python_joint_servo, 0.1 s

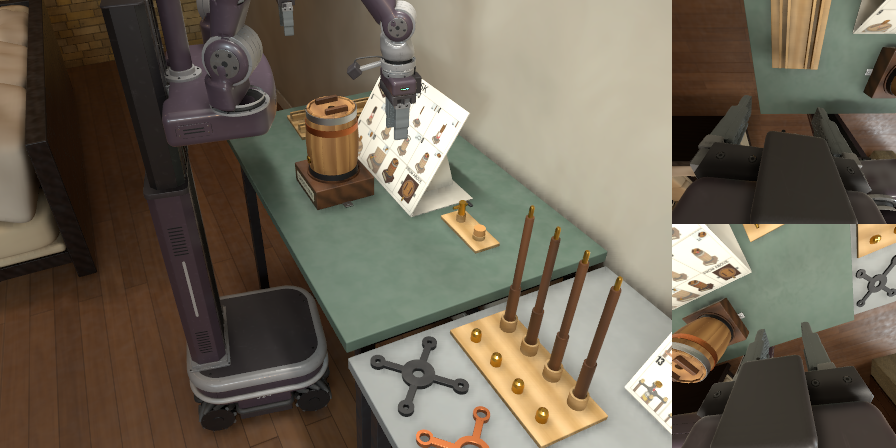R joints 21 9 28 106 0 37 -21, 378 -310 1100, 1 0 -100, 0 -100 0, 48. L joints 48 2 24 122 0 33 -49, 246 400 1106, -1 -1 -100, 0 -100 1, 88. Torso joints 829. Base. Camera 37 -1370 1684, 15 78 -60, 98 -21 -4
right.servo_j([0.373, 0.155, 0.481, 1.849, 0.002, 0.648, -0.371])
right.gripper.move(0.048)
left.servo_j([0.845, 0.037, 0.412, 2.121, 0.003, 0.584, -0.851])
left.gripper.move(0.088)
torso.move(0.829)
base.move(0.000, 0.000, 0.000)

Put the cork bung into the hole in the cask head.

right.servo_j([0.363, 0.154, 0.481, 1.850, -0.002, 0.650, -0.359])
left.servo_j([0.849, 0.047, 0.412, 2.111, 0.004, 0.586, -0.856])
base.move(-0.005, -0.048, 0.107)
